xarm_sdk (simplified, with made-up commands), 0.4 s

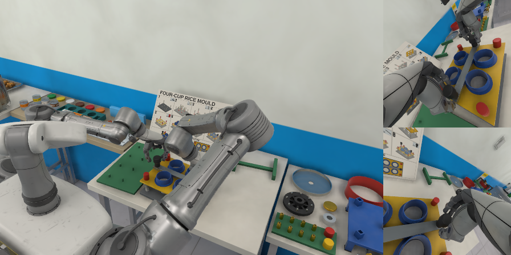R 603 -110 138, 0 0 -100, 79 -62 0, 42, tips 14 22 134, 26 80 136, 6 80 135, -11 43 71. L 602 117 138, -1 0 -100, -78 62 1, 42, tips 14 -21 134, 26 -79 135, 6 -80 136, -11 -43 71. Base. Camera -171 -496 893, 74 42 -52, 51 -86 3
right.set_servo_cartesian([602.8, -109.7, 138.5, 180.0, 0.3, 51.9])
right.set_gripper_position(341)
right.move_thumb(13.9, 22.0, 134.2)
right.move_index(25.9, 79.7, 135.8)
right.move_middle(6.3, 79.8, 135.3)
right.move_ring(-10.6, 43.3, 70.8)
left.set_servo_cartesian([602.3, 116.8, 138.5, 179.5, -0.3, -128.4])
left.set_gripper_position(344)
left.move_thumb(13.8, -21.4, 134.2)
left.move_index(25.8, -79.5, 135.4)
left.move_middle(6.4, -79.5, 135.7)
left.move_ring(-11.1, -43.1, 70.7)
base.move(0.0, 0.0, 0.0)

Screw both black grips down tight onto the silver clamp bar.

right.set_servo_cartesian([602.4, -111.5, 138.9, 180.1, -0.1, 99.0])
right.set_gripper_position(248)
right.move_thumb(15.0, 27.6, 134.2)
right.move_index(25.9, 71.5, 135.8)
right.move_middle(6.3, 75.4, 135.3)
right.move_ring(-10.7, 43.4, 70.7)
left.set_servo_cartesian([602.8, 113.4, 138.0, 179.8, 0.0, -80.8])
left.set_gripper_position(253)
left.move_thumb(14.8, -26.4, 134.2)
left.move_index(25.8, -73.8, 135.4)
left.move_middle(6.4, -72.3, 135.7)
left.move_ring(-11.1, -43.1, 71.0)
base.move(0.0, 0.2, 0.0)
